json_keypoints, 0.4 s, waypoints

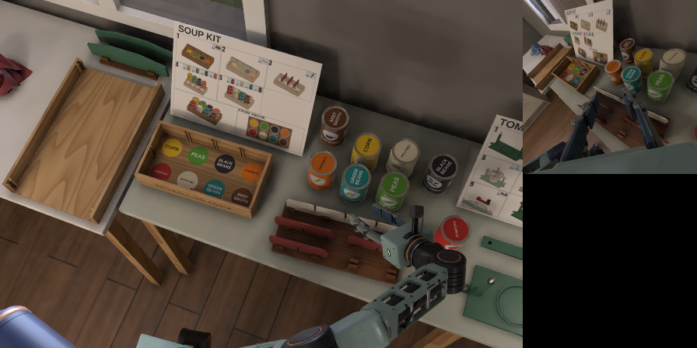R 483 -289 232, 50 59 -64, 66 -73 -17, 52. Camera -12 -242 1575, 37 15 -92, 26 -96 -6
{"arm": {"points": [423.4, -360.1, 307.8, 459.2, -262.7, 237.7, 506.5, -315.5, 225.4]}}

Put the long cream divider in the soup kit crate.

{"arm": {"points": [481.5, -363.7, 261.3, 487.0, -272.4, 179.7, 532.8, -292.2, 176.0]}}
